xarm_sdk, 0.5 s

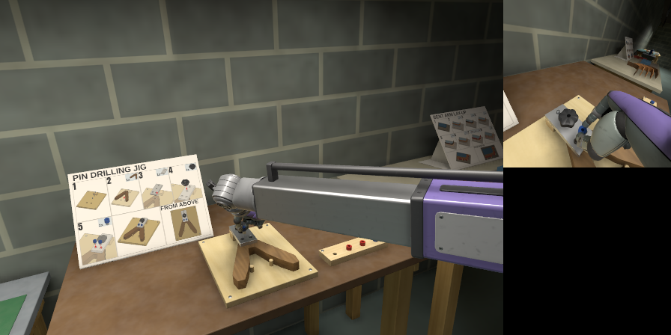R 881 55 101, 42 1 -91, 3 -100 0, 0, tips 17 34 122, 16 59 122, 7 33 70, -8 29 64, -17 31 57. Base. Camera 237 531 541, 74 -60 -31, -64 -76 -7
arm.set_servo_cartesian([881.3, 55.2, 101.0, 179.8, -24.7, 1.8])
arm.set_gripper_position(0)
arm.move_thumb(16.6, 33.9, 121.7)
arm.move_index(16.2, 59.1, 121.7)
arm.move_middle(6.9, 32.6, 70.0)
arm.move_ring(-7.8, 28.5, 64.5)
arm.move_little(-16.8, 30.6, 56.7)
base.move(0.0, 0.0, 0.0)

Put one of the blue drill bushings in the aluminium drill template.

arm.set_servo_cartesian([884.8, 58.6, 93.9, 180.0, -25.0, 1.9])
arm.move_thumb(16.6, 40.9, 119.7)
arm.move_index(17.2, 51.1, 119.7)
arm.move_middle(6.9, 32.6, 70.4)
arm.move_ring(-8.6, 28.9, 63.9)
arm.move_little(-16.6, 30.8, 57.7)
base.move(0.0, 0.1, 0.0)
